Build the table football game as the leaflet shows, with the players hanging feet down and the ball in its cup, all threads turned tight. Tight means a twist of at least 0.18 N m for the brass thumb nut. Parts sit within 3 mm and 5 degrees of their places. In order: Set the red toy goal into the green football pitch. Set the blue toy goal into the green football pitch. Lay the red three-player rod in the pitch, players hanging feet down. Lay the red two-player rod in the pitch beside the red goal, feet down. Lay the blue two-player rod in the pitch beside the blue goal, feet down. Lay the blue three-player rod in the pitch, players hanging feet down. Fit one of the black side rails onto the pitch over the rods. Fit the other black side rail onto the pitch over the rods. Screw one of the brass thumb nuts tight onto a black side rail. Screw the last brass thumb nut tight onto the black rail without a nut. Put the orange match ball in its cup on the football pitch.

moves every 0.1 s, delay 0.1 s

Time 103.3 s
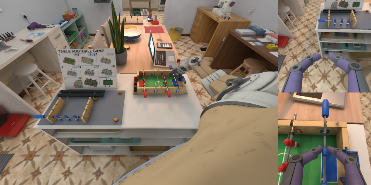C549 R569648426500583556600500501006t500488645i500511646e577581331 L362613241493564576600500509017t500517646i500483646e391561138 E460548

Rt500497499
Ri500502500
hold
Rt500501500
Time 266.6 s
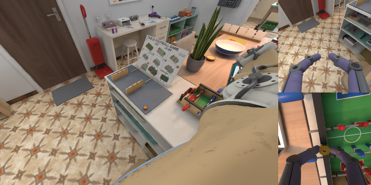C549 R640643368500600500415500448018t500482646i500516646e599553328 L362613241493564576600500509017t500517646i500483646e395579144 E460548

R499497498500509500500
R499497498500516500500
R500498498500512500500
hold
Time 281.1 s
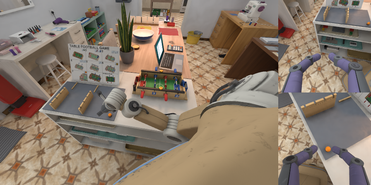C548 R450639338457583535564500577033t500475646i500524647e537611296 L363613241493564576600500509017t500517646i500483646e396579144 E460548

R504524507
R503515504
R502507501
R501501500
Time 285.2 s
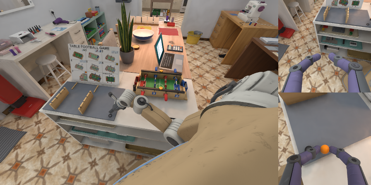C548 R458655353454583531555500583017t500484646i500517646e538612291 L363613241493564576600500509017t500517646i500483646e396579144 E460548

R533487546500488500500e481488527
R532488544499488500500e485483537
R532487545499488500500e493478547
R532486545500488500500e503473554
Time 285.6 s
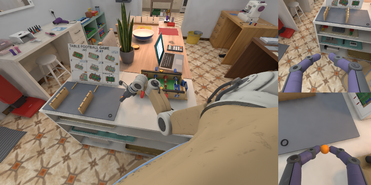C548 R471650372449583522540500592017t500484646i500517646e531607301 L362613241493564576600500509017t500517646i500483646e396579144 E460548

R532486545500488500500
R531486543500488500500
R528488539500489500500
R523491532500492500500
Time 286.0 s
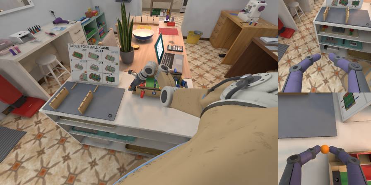C549 R483645390445583513523500597017t500484646i500517646e535594323 L362613241493564576600500509017t500517646i500483646e396579144 E460548

R517498521500494500500
R512503513500496499500
R507503506
hold
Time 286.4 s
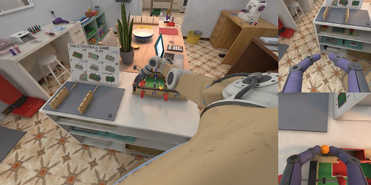C549 R489644399445583508515500599017t500484646i500517646e541581336 L362613241493564576600500509017t500517646i500483646e396579144 E460548

R501499499500500500500
hold
hold
hold
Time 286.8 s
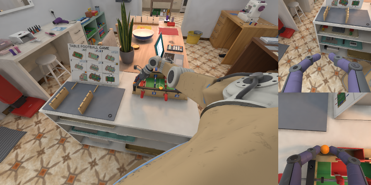C549 R489645399445583508514500599017t500484646i500517646e542579337 L362613241493564576600500509017t500517646i500483646e396579144 E460548

hold
R500498497
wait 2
R501499498
hold
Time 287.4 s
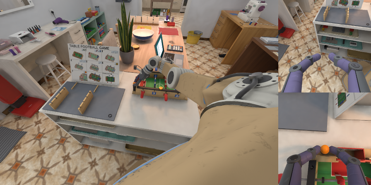C549 R489645399445583508514500599017t500484646i500517646e541580337 L362613241493564576600500509017t500517646i500483646e396579144 E460548

hold
R501499498
R501501498
R501502498
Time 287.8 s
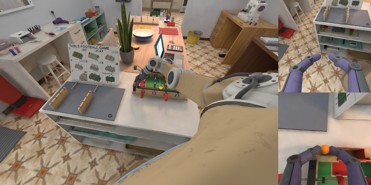C549 R489645399445583508514500599017t500484646i500517646e541580337 L362613241493564576600500509017t500517646i500483646e396579144 E460548

R501503498
R501503499
R500502499
R501500499
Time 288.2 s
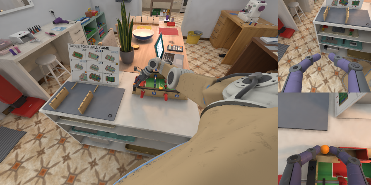C549 R489647399445583508514500599017t500484646i500517646e541580337 L362613241493564576600500509017t500517646i500483646e396579144 E460548

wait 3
Rt500505498i500492497
Rt500501500i500499500
Rt500498500i500502500
Rt500496500i500504500
Rt500496500
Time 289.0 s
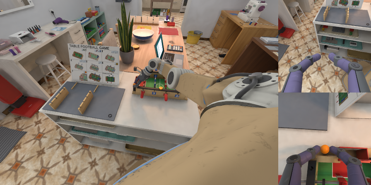C549 R489647399445583508514500599021t500482646i500519647e541580337 L362613241493564576600500509017t500517646i500483646e396579144 E460548

Ri500503500
Rt500498500
hold
R501494499t500499500
R502485498t500499500
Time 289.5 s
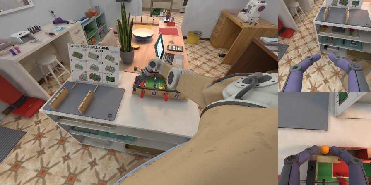C549 R489647399445583508514500599028t500478646i500522646e541580337 L362613241493564576600500509017t500517646i500483646e396579144 E460548

R502483499e496504497
Re490509492
Re484511489
Re481511487
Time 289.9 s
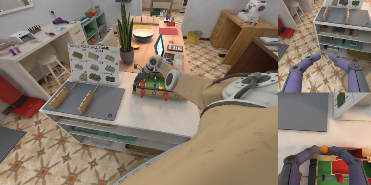C549 R490643399445583508514500599029t500477646i500522646e540582335 L362613241493564576600500509017t500517646i500483646e396579144 E460548

Re480510487
Re480508488
Re482504490
R501498499e484501492
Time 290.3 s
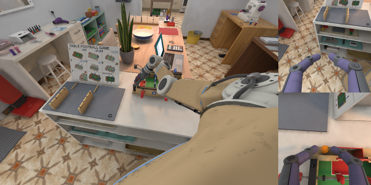C549 R490643398444583508514501599029t500477646i500522646e532587329 L362613241493564576600500509017t500517646i500483646e396579144 E460548

Re486500494
R503492499t500490500i500510500
R510477498t500484500i500516500
R517463497
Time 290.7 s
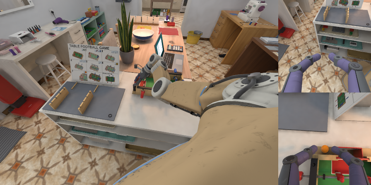C549 R491641398444583508514500599038t500472646i500526647e526587326 L363613241493564576600500509017t500517646i500483646e396579144 E460548

R521456496
R522454496
R522457497
R520461497
